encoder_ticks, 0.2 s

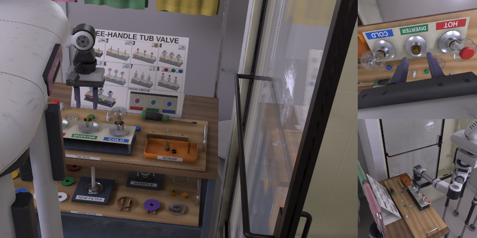R joints -34 102 85 123 77 88 94, 589 -193 997, 0 0 -100, 6 100 0, 42. Torso joints 670. Base. Camera -644 -339 1700, 85 -10 -52, -8 -99 7
1666,3209,3018,3445,2925,3046,3120,42,670,0,0,2048

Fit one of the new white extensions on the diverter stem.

1644,3221,2989,3395,2899,3076,3185,39,670,0,0,2048
